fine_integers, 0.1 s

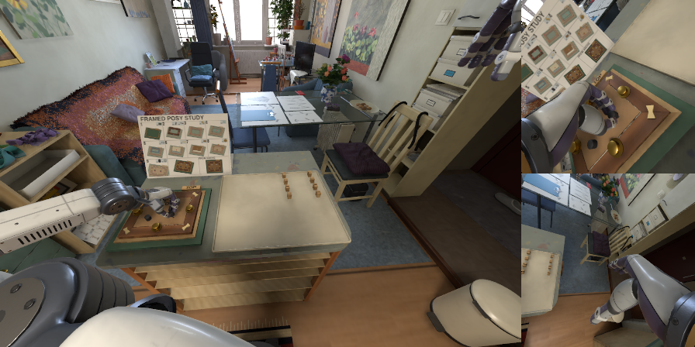R 591 -161 543, 0 0 -100, 100 0 0, 96, tips 15 -12 123, 21 106 124, 4 106 125, -13 107 122, -28 104 102. L 339 498 75, 0 0 -100, -98 -19 0, 11, tips 15 -32 125, 23 -58 125, 6 -57 126, -10 -43 56, -22 -42 51. Base. Head 25 41. Camera 126 35 598, 68 32 -66, 42 -91 0
59084,-16096,54306,-22215,-22207,-7,9600,1495,-1203,12306,2111,10564,12424,396,10632,12533,-1254,10667,12163,-2812,10436,10223,33889,49817,7467,-24203,19971,42,1058,1537,-3152,12450,2343,-5754,12546,588,-5664,12573,-1018,-4316,5574,-2191,-4162,5067,0,0,0,4332,7201

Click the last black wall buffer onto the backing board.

59086,-16076,54311,-22218,-22205,-12,9600,1492,-1200,12307,2112,10562,12425,393,10631,12533,-1256,10666,12164,-2813,10435,10224,33871,49810,6535,-24196,19967,28,0,1555,-4627,12026,2254,-5106,12310,600,-4946,12273,-1031,-4344,5560,-2111,-4078,5112,2,-4,-1,4330,7199
